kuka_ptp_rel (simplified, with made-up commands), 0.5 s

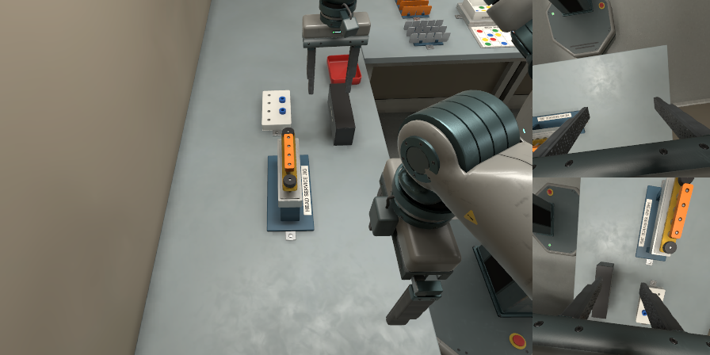R joints 129 37 -116 110 -61 80 -27, 536 -191 197, -1 -1 -100, 100 0 -1, 73. L joints 125 51 -100 113 117 -97 62, 504 273 247, 0 0 -100, 0 100 0, 128. Torso joints 551. Base. Camera 647 477 729, 5 -61 -79, -100 -1 -5

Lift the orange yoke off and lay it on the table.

R: PTP_REL {A1 -5.15, A2 -14.98, A3 2.25, A4 -17.11, A5 2.16, A6 0.43, A7 -1.59}
L: PTP_REL {A1 0.03, A2 0.05, A3 0.01, A4 0.11, A5 0.01, A6 0.01, A7 0.06}
